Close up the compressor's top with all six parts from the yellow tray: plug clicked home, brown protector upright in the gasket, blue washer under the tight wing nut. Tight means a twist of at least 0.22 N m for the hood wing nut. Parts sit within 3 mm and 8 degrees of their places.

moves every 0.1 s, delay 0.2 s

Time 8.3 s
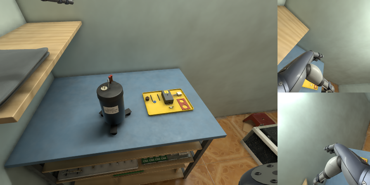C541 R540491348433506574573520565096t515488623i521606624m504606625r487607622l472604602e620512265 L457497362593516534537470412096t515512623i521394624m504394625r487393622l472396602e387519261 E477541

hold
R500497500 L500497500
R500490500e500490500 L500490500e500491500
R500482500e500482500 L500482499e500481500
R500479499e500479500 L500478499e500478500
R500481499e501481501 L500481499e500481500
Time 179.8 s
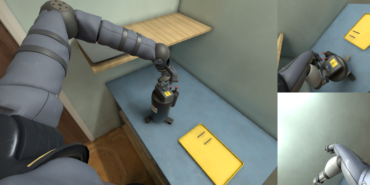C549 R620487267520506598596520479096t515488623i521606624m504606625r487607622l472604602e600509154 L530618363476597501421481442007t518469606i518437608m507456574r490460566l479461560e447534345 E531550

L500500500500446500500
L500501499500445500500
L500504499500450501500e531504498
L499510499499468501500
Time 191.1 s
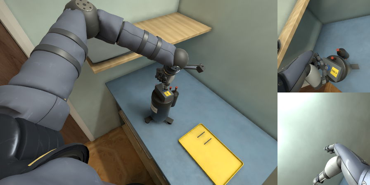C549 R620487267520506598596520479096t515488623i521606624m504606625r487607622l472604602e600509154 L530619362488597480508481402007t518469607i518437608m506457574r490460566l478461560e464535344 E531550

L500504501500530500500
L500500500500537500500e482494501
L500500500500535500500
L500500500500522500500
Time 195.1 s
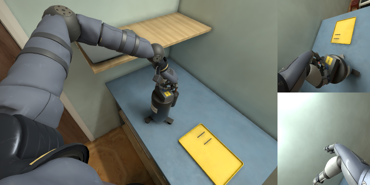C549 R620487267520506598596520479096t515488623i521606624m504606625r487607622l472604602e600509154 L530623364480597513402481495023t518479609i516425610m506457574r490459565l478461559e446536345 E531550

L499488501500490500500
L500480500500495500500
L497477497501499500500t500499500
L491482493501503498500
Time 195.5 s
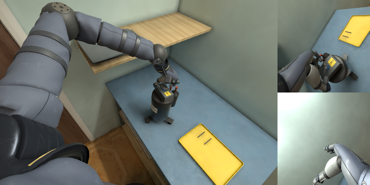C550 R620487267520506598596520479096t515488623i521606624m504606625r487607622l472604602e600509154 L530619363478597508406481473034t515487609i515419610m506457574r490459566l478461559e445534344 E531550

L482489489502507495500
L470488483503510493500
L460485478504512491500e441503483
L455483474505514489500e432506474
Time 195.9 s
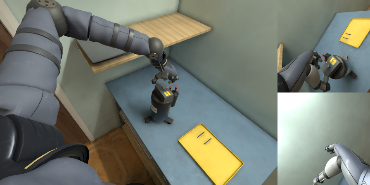C549 R620487267520506598596521479096t515488623i521606624m504606625r487607622l472604602e600509154 L524612360484598512403486479033t515486609i515419610m506457574r490459566l478461559e431532342 E531550

L455483472505515489500e432513467
L461484474504514490500e439524464
L468487479503512492500
L476491486502509495500
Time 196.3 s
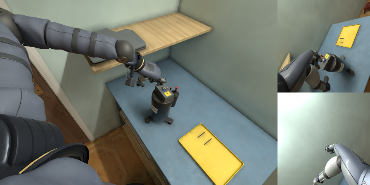C549 R620487267520506598596520479096t515488623i521606624m504606625r487607622l472604602e601509154 L507604349503598521400503499033t515486609i515419610m506457574r490459566l478461559e402539328 E531550

L485494492501506496500
L493498496
hold
hold
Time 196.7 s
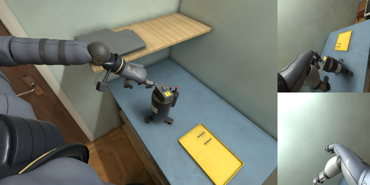C549 R620487267520506598596520479096t515488623i521606624m504606625r487607622l472604602e601509154 L498600344513596524401511510033t515486609i515419610m506457574r490459566l478461559e392544320 E531550

hold
hold
hold
hold
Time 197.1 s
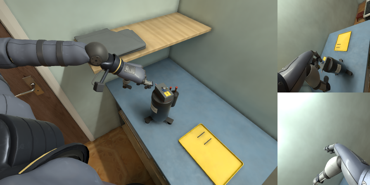C550 R620487267520506598596520479096t515488623i521606624m504606625r487607622l472604602e600509154 L498600343514596523401511511033t515486609i515419610m506457574r490459566l478461559e391544319 E531550

hold
hold
hold
hold
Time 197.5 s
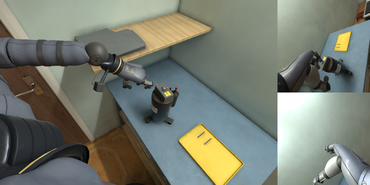C550 R620487267520506598596520479096t515488623i521606624m504606625r487607622l472604602e600509154 L498600343514596523401511511033t515486609i515419610m506457574r490459566l478461559e391544319 E531550

hold
hold
hold
hold
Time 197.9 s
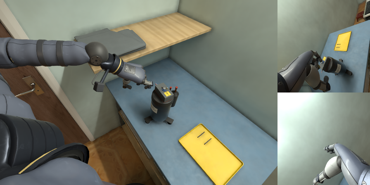C550 R620487267520506598596520479096t515488623i521606624m504606625r487607622l472604602e600509154 L498600343514596523401511511033t515486609i515419610m506457574r490459566l478461559e391544319 E531550

done
